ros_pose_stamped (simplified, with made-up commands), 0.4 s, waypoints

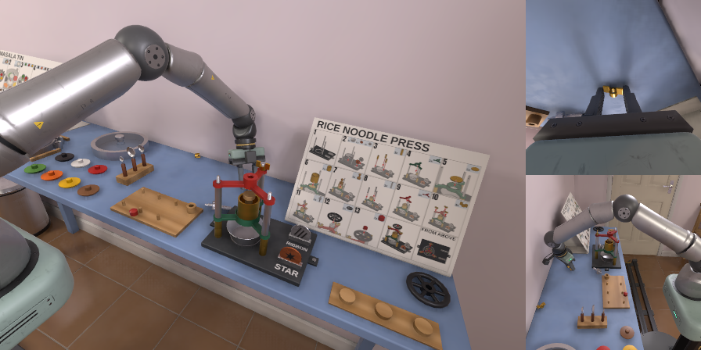R 618 -219 15, -27 -29 -92, 74 -67 0, 34. Base. Camera -41 -518 490, 80 31 -51, 41 -91 9
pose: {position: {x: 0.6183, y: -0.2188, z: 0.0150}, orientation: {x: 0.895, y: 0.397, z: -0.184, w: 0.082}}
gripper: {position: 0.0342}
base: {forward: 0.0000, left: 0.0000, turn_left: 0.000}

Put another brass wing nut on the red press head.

pose: {position: {x: 0.6177, y: -0.2197, z: 0.0370}, orientation: {x: 0.896, y: 0.398, z: -0.181, w: 0.080}}
gripper: {position: 0.0006}
